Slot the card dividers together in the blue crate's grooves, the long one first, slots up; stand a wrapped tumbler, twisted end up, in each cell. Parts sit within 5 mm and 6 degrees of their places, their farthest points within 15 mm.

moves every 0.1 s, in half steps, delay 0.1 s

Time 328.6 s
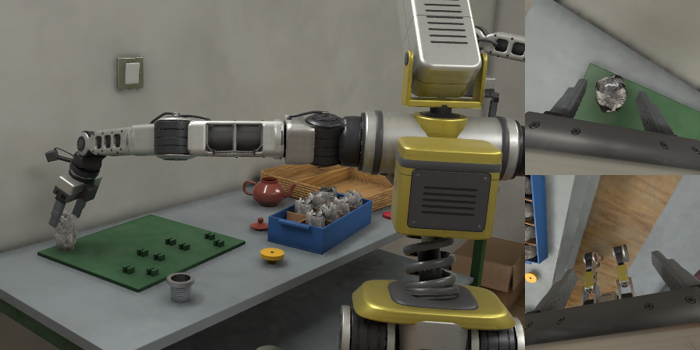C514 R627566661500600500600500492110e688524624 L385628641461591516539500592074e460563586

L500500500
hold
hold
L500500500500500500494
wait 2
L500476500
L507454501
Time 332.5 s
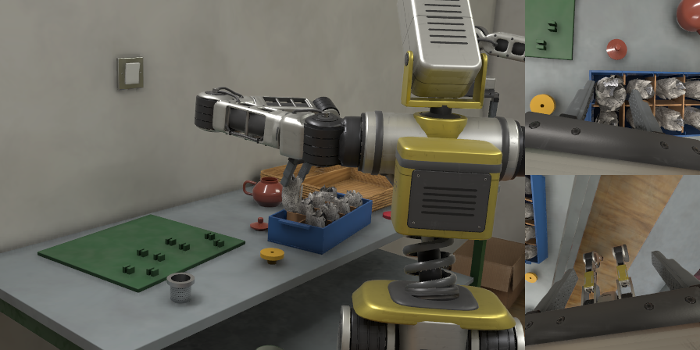C514 R627566661500600500600500492110e688524624 L524609677469590529568500573052e476555630

hold
L500520500
L497542500499500499500
L497560500
L500566500
L501560499
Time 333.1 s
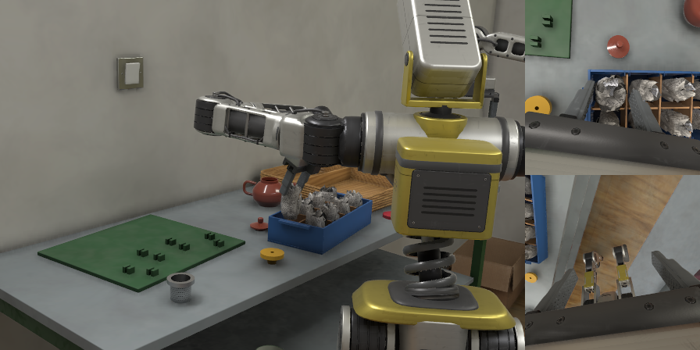C514 R627566661500600500600500492110e688524624 L523616677469591528568500573052e476559630

L500546500
L500534500
L500526500
L500514500
hold
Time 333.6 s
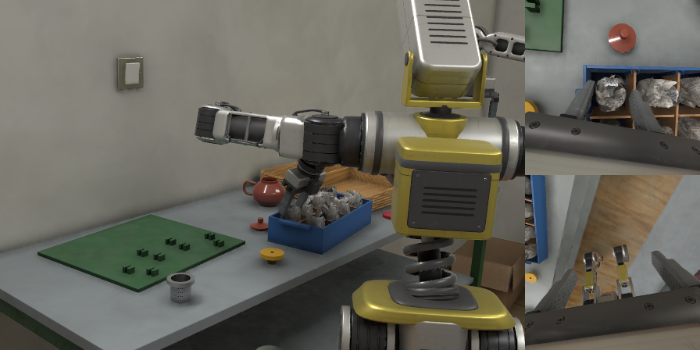C514 R627566661500600500600500492110e688524624 L523629677469591528568500573052e476563631

hold
L500502500500500500511
hold
hold
hold
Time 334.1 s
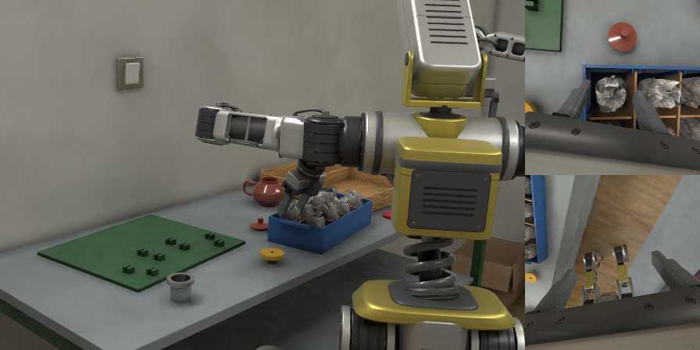C514 R627566661500600500600500492110e688524624 L523629677469591528568500573063e476564631

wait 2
L500478500e500486500
L500452500e494474497
L500424497
L501406493
L503400480
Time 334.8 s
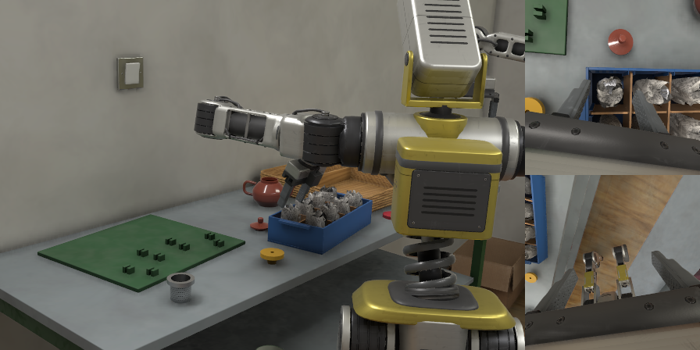C514 R627566661500600500600500492110e688524624 L523620677469591529568500573063e476559630

L503406469
L502424467
L502446473
L500474486
L500492497
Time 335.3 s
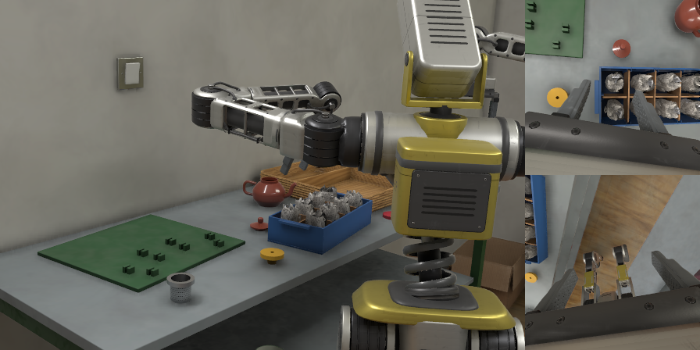C514 R627566661500600500600500492110e688524624 L524598670470591529568500573063e474552627

hold
hold
hold
hold
hold
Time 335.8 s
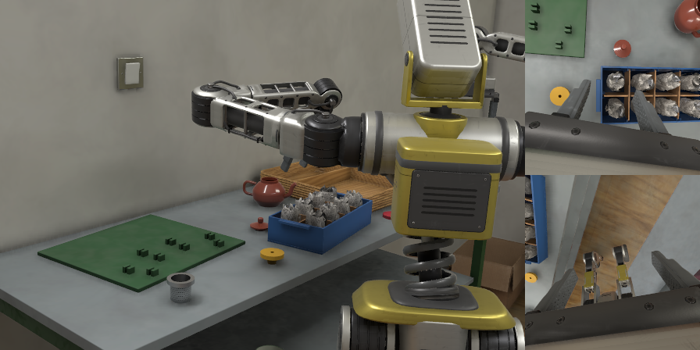C514 R627566661500600500600500492110e688524624 L524597670469591528568500573063e474552627

hold
hold
hold
hold
hold
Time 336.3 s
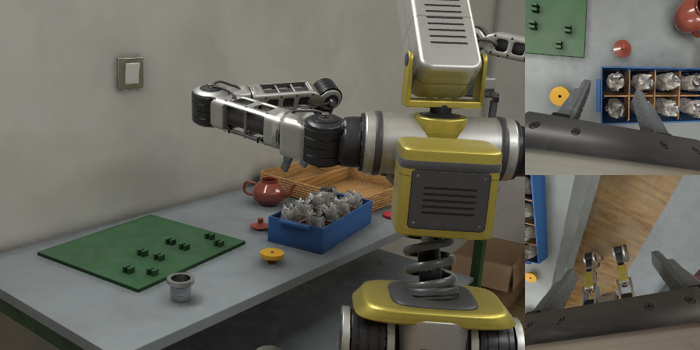C514 R627566661500600500600500492110e688524624 L524597670469591528568500573063e474552627

done
